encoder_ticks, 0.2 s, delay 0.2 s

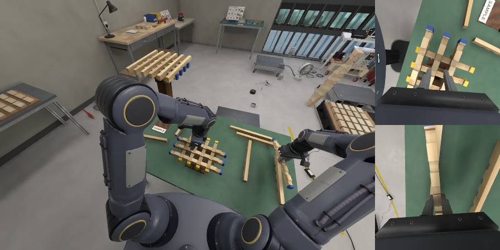R joints 26 38 -7 86 -17 46 -22, 465 -460 91, 1 0 -100, -3 100 0, 17. L joints -41 37 -13 104 -22 59 -42, 400 57 196, -2 20 -98, 100 6 0, 30. Torso joints 541. Base. Camera 49 14 771, 64 13 -76, 20 -98 0
2344,2484,1965,3026,1849,2572,1795,17,1577,2470,1904,3226,1796,2724,1571,30,541,0,0,2048

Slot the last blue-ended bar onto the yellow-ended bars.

2226,2435,1989,3137,1788,2563,1799,0,1685,2515,1870,3095,1883,2715,1561,30,541,0,0,2048
